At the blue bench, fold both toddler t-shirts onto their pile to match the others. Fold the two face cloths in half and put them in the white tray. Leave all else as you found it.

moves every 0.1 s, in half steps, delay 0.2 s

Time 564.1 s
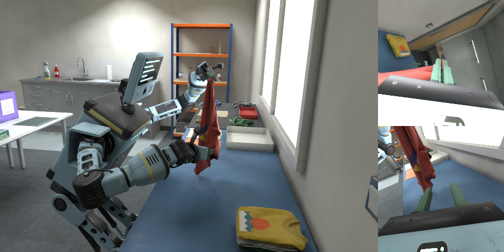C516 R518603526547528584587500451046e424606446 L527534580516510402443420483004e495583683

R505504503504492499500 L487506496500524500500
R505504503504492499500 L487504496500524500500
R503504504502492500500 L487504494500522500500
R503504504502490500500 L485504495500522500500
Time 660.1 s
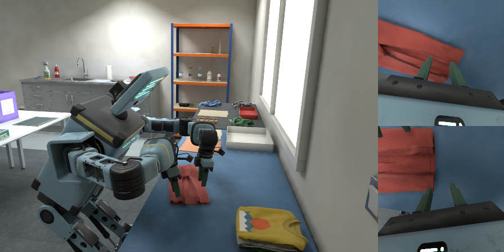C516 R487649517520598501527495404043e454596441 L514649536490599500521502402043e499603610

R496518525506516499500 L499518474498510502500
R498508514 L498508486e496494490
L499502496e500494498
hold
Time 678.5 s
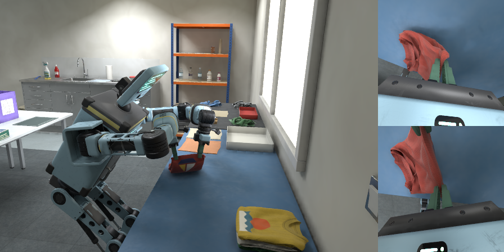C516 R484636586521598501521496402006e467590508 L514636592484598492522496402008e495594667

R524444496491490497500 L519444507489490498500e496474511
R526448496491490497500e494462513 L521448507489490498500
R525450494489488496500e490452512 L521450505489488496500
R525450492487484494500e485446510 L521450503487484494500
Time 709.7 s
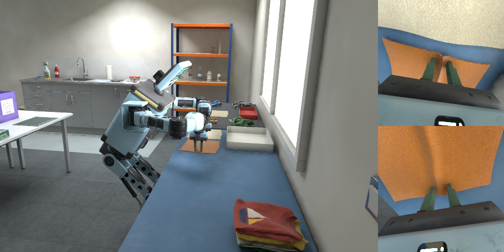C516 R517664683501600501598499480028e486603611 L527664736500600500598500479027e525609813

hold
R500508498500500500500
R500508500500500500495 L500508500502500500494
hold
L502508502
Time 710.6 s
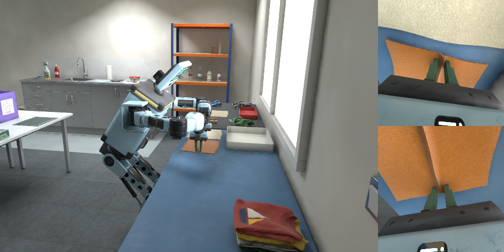C516 R517664683500600500598500480018e486603611 L527664736500600500598500479017e525609813

hold
R500508498498500502494 L500508502500500502494
R500508498498500502494 L500508502500500502494
hold
hold
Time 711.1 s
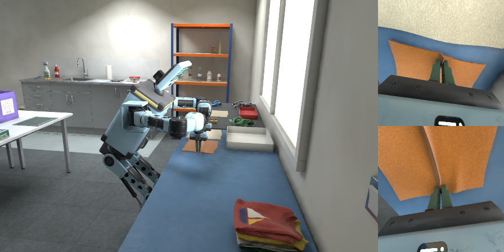C516 R516664683501600501598500480006e486603611 L527664736500600500598500479006e525609813

hold
R502508498500500500490 L500508502500500500490
hold
hold
hold
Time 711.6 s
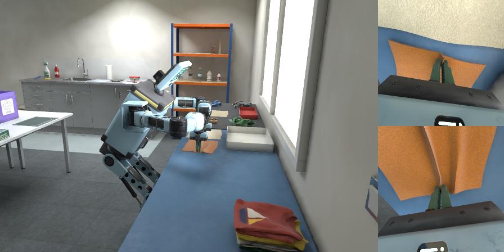C516 R516664683500600500598500480004e486603611 L527664736500600499598500479004e525609813

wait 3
R500494498 L500496500
R502480498e500482502 L500480500502498500500
R502462498498500498500 L502462502502498498500
R500448498499500496500 L500448502499500496500
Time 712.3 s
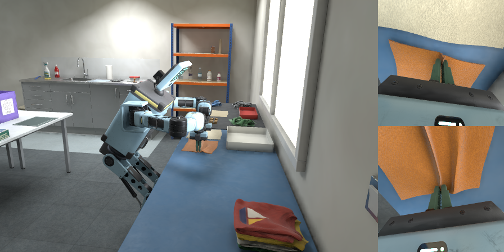C516 R517663683500600501598500480004e486603611 L527663736500600500598500479004e525609813

R498444500 L500446502
R500446498500500498500 L502448500500500498500e500468502
R502450498498498498500 L502450500500498498500e500468500
R502450500497498496500 L502450500499498496500e499468496
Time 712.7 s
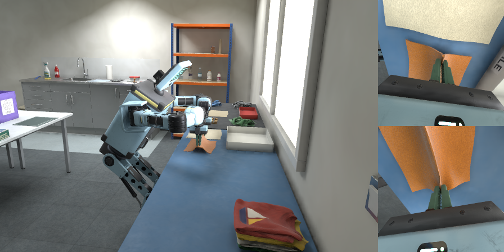C516 R517652683502600500598498480004e485597611 L527652736502600499598498480004e525604814

R506450499499500492500 L506450501501500492500
R512452498498500490500 L512452500500500490500
R520454496496500491500e496468503 L520454498498498488500
R528454495496500489500 L526454497498498488500
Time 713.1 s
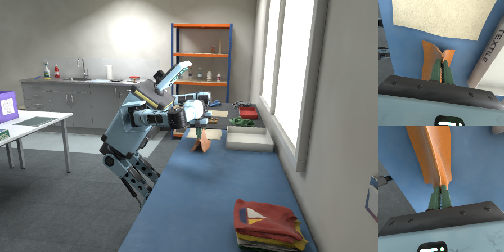C516 R518641682507600499598493481004e484591611 L529641736506600499598493480004e525597813

R533454494498500488500 L532454496498500488500
R537456491498500488500 L536456495498500488500
R541458492497500486500 L540458495497500486500
R541460492495498487500 L542460494497498486500
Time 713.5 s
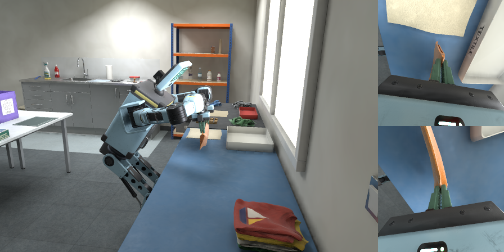C516 R524631681515599498597485481004e484585612 L535631735515599497597485481004e525591813

R535468493496500491500 L536466495500498490500
R526478495499500494500 L524478498501500492500
R513488495499500496500 L512490498
hold
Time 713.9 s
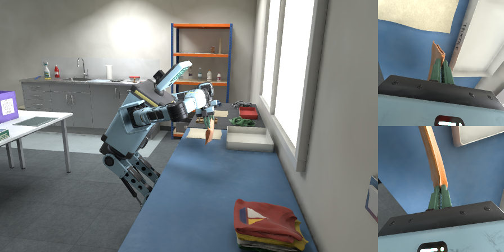C516 R532623680522597496596477482004e484582614 L542623734522597496596477482004e524587811

hold
hold
hold
B503499507
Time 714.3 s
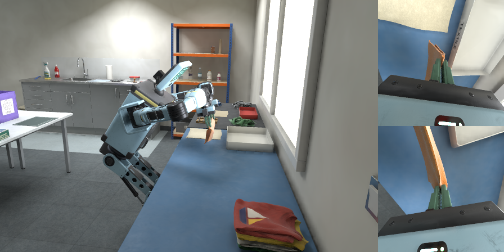C516 R533622680524597496595476482004e484581614 L543622733524597495595476482004e524586811

B509497523
R502502500 L504502501 B517495540
B522493551
B522493553
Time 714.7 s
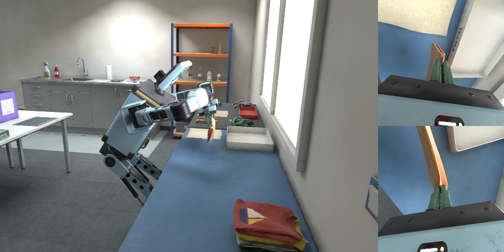C516 R536622683524597497596476485004e489581615 L544622736524597496596476484004e524586813

B519495546
B513497531
B505498513
hold
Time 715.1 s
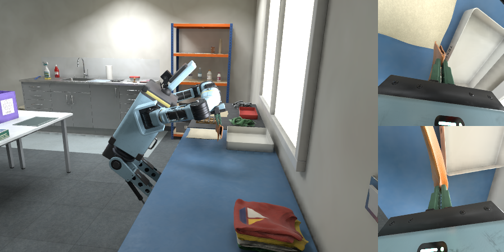C516 R551622698524597500597476499004e515581624 L552622752524597500597476499004e519587825

hold
hold
hold
hold
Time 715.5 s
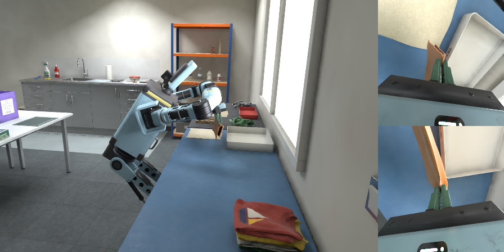C516 R553622700524597501597476501004e518581626 L552622754524597500597476501004e518587827

hold
R500500500500500500500 L500500500500500500500
R500500500 L500500500
hold
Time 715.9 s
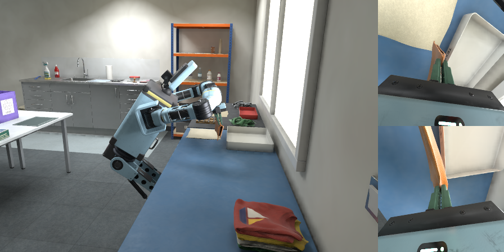C516 R553622700524597501597476501004e518581626 L552622755524597500597476501004e518587827

hold
hold
hold
hold
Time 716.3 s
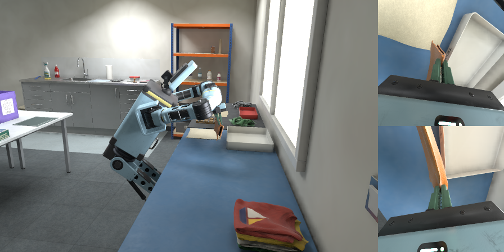C516 R553622700524597501597476501004e518581626 L552622754524597500597476501004e518587827

hold
hold
hold
hold
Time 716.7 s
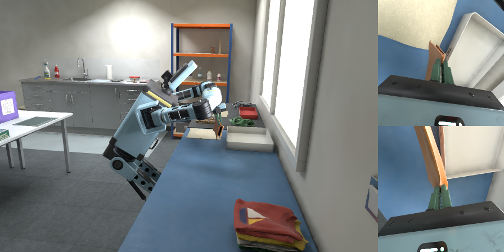C516 R553622700524597501597476501004e518581626 L552622754524597500597476501004e518587827

hold
hold
hold
hold
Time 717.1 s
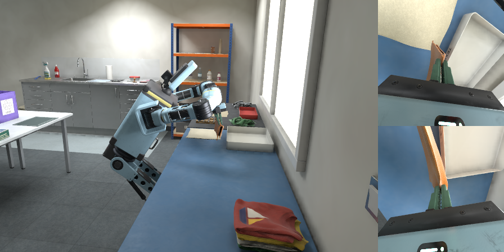C516 R553622700524597501597476501004e518581626 L552622754524597500597476501004e518587827

hold
hold
hold
hold
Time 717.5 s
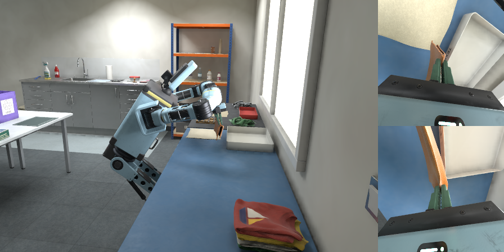C516 R553622700524597501597476501004e518581626 L552622754524597500597476501004e518587827

hold
hold
hold
hold
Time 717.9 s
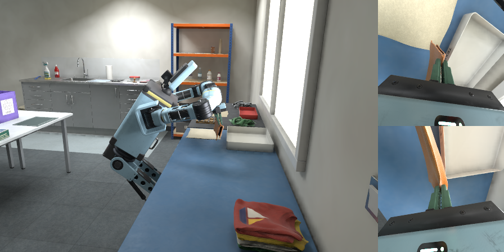C516 R553622700524597501597476501004e518581626 L552622754524597500597476501004e518587827

hold
hold
hold
R516496502500500496500 L518496504500500496500
R534492507498502492500 L538492509500502492500
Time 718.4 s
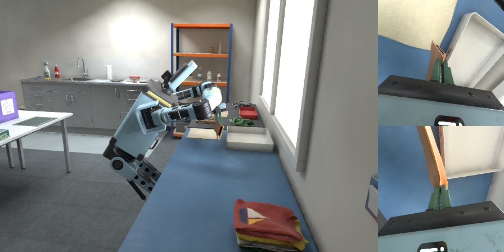C516 R553622700524597501597476501004e518581626 L552622754524597500597476501004e518587827

R550490509498504488500 L558490511500504488500
R560488509498504484500 L570490514500504486500
R564490509498504484500 L574488514500504484500
R566490509498504484500 L576488512500504482500
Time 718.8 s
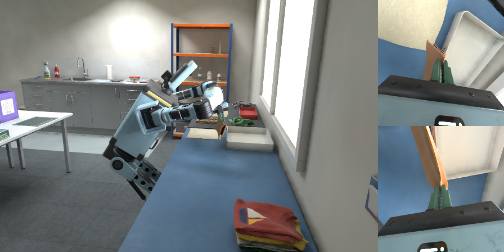C516 R559621702529596500596471500004e520581628 L559621756529596499596471499004e518587826

R566492507498504482500e508492522 L576492512500504482500e500500496
R566492507498506482500 L574494510500504482500e502498494
R566492505498506482500 L574492510500504482500
R564494503498504482500 L574494508500504482500
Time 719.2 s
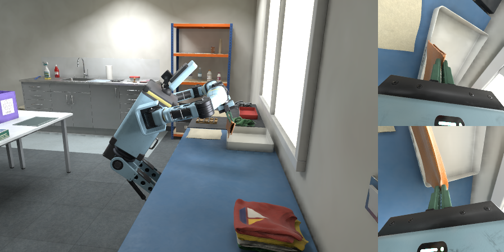C516 R573619704539592499592461497004e522580634 L576619758540592498592460497004e518587825

R564496501498504482500 L572494506500504482500
R564498499498506482500 L572496504500504482500
R564498497498506484500e506498520 L572498504498504484500
R564500497498504484500 L574500504498504484500
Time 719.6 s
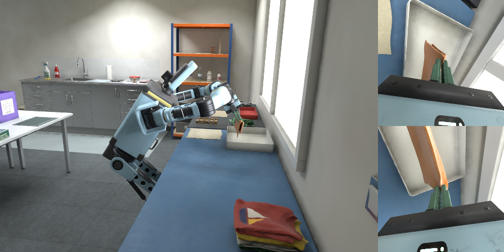C516 R586617705549587497587451495004e524581639 L590618759549587496587451494004e520588822

R566502497498504484500 L574502502500504484500
R566506495498504486500 L574506500500504484500
R566506493496504486500 L574504500498502484500
R564506493496504484500 L574506500498502484500
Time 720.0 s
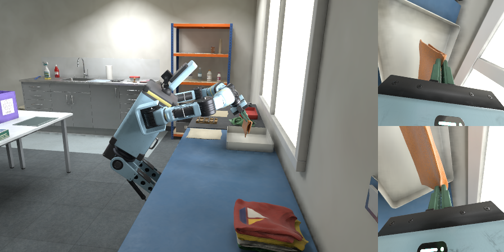C516 R602617706559580494580440492004e526582644 L607618759559580493580441492004e522591817

R562508493498504484500 L570508500500504484500e511510462
R560510491498506484500 L564510499500504484500e511508464
R554510491496506484500e505514528 L558510499500502484500e509510464
R548514491496504486500e505512524 L554512499500502486500
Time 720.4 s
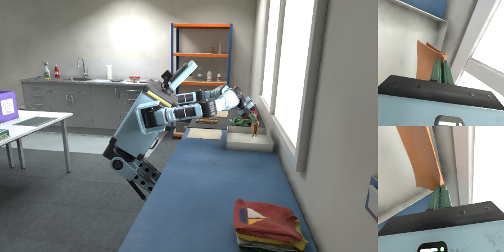C516 R615619705567574492573433491004e528585651 L623619758567574490573432490004e525593808

R544512489498504488500 L548510497498502488500
R538522489498502492500 L540522497498500492500
R536524491498502494500 L538524499500498492500
R534528491498502494500 L536528499500498492500
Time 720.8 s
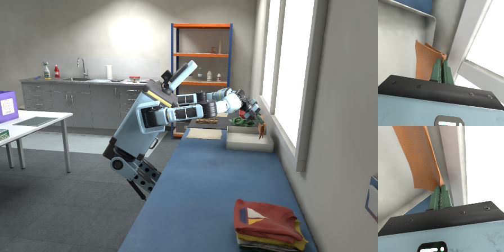C516 R626622704573567489566426490004e529588657 L635622757573567488567426490004e527596799

R530532491498500492500 L530532499500498492500
R526534491 L526534501
R520528492500502496500 L520528500502500496500
R514520492498502496500 L512520502502500496500
